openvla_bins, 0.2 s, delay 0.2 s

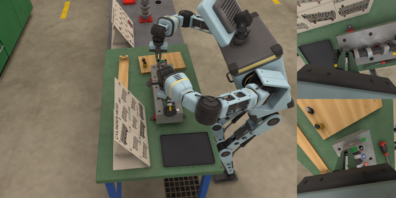R 64 -256 1706, 3 70 72, 99 5 -9, 9. L 91 23 1439, 3 69 72, 38 -68 63, 9. Base. Camera 1229, -4 -69 -72

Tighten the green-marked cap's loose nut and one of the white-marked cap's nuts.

128 128 128 128 128 128 0 128 128 128 128 128 128 0 128 128 128
